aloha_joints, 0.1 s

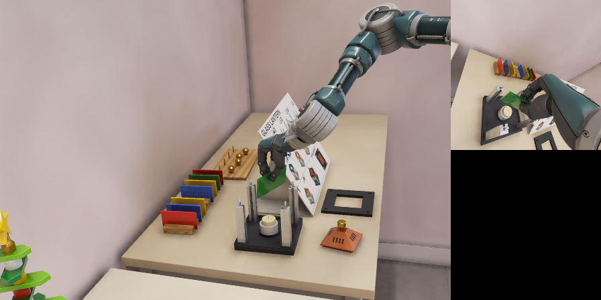R joints 68 91 -98 106 31 -78 116, 378 -587 211, 1 -21 -98, 16 -96 21, 2, tips 15 38 124, 24 54 126, 7 56 125, -10 43 56, -22 42 51. Torso joints 863. Base. Camera 1003 311 714, -46 -81 -36, -85 52 -9
[1.190, 1.595, -1.706, 1.858, 0.547, -1.368, 2.016, 0.02, 0.015, 0.038, 0.124, 0.024, 0.054, 0.126, 0.007, 0.056, 0.125, -0.010, 0.043, 0.056, -0.022, 0.042, 0.051, 0.863, 0.000, 0.000, 0.000]

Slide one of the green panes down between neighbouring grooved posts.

[1.282, 1.452, -1.779, 1.634, 0.740, -1.621, 2.208, 0.00, 0.016, 0.047, 0.121, 0.023, 0.049, 0.124, 0.006, 0.052, 0.123, -0.010, 0.044, 0.056, -0.021, 0.042, 0.051, 0.865, 0.000, 0.000, 0.000]
